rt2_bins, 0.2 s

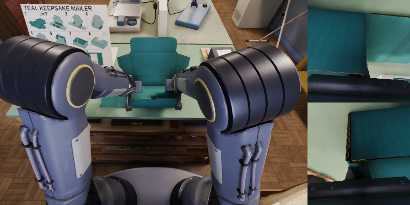R 525 -104 33, 61 0 -79, 0 100 0, 10. L 527 106 20, 60 0 -80, 0 100 0, 2. Base. Head 0 54. Camera 42 1 577, 58 0 -81, 0 -100 0

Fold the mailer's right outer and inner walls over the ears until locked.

0 128 128 122 128 127 128 233 128 128 128 128 128 128 255 128 128 128 128 128
